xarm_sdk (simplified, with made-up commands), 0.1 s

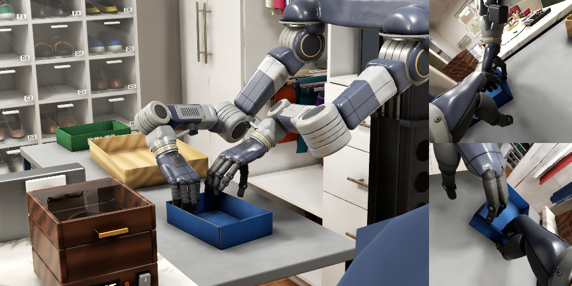R 535 -22 881, 1 0 -100, -19 98 0, 0, tips 14 43 121, 17 58 124, 4 58 125, -12 57 122, -27 57 109. L 426 -23 910, 29 1 -96, -95 -9 -29, 78, tips 15 -1 125, 21 -97 124, 4 -92 125, -13 -92 122, -27 -94 108. Base. Camera 1221 1448 1466, -45 -86 -25, -88 47 -2
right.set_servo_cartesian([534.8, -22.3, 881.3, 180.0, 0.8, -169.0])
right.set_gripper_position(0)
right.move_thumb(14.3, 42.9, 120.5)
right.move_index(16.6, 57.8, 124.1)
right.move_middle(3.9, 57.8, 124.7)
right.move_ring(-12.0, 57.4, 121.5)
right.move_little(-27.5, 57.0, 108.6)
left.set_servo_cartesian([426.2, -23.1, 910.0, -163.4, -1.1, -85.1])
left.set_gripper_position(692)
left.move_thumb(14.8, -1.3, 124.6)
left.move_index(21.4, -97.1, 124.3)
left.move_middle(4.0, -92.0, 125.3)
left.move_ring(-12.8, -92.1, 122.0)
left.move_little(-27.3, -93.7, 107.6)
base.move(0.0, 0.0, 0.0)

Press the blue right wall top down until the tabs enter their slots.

right.set_servo_cartesian([533.4, -21.3, 871.7, 179.9, 0.0, -169.1])
right.move_thumb(20.3, 73.3, 102.6)
right.move_index(19.4, 39.0, 115.8)
right.move_middle(4.6, 48.5, 120.5)
right.move_ring(-12.0, 52.3, 119.0)
right.move_little(-27.0, 56.0, 108.3)
left.set_servo_cartesian([422.8, -20.3, 883.0, -168.1, 0.3, -85.3])
left.set_gripper_position(569)
left.move_thumb(15.5, -1.1, 124.6)
left.move_index(22.3, -76.8, 126.6)
left.move_middle(4.0, -91.8, 125.3)
left.move_ring(-12.7, -92.3, 122.0)
left.move_little(-27.3, -93.8, 107.6)
